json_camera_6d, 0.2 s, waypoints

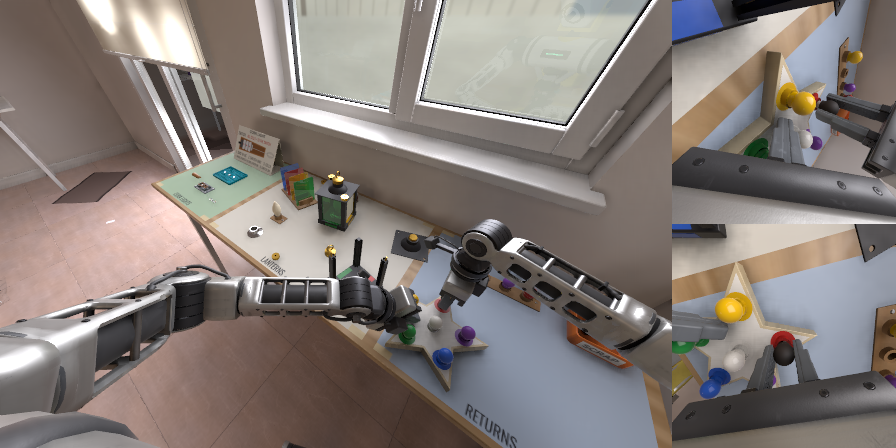R 267 182 542, 0 74 68, 60 -54 59, 26. L 182 218 525, 71 41 57, 68 -58 -44, 0. Base. Camera 555, 0 -74 -68
{"right": {"position": [0.267, 0.182, 0.542], "rotation": [-0.797, -0.412, 0.443, 0.605, -0.538, 0.587], "gripper": 0.026}, "left": {"position": [0.182, 0.218, 0.525], "rotation": [-0.149, -0.703, 0.696, 0.684, -0.582, -0.440], "gripper": 0.000}, "base": [0.000, 0.000, 0.000]}

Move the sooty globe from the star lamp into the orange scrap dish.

{"right": {"position": [0.271, 0.175, 0.539], "rotation": [-0.795, -0.412, 0.445, 0.607, -0.540, 0.583], "gripper": 0.001}, "left": {"position": [0.180, 0.229, 0.535], "rotation": [-0.152, -0.702, 0.696, 0.707, -0.569, -0.420], "gripper": 0.000}, "base": [0.000, 0.000, 0.000]}
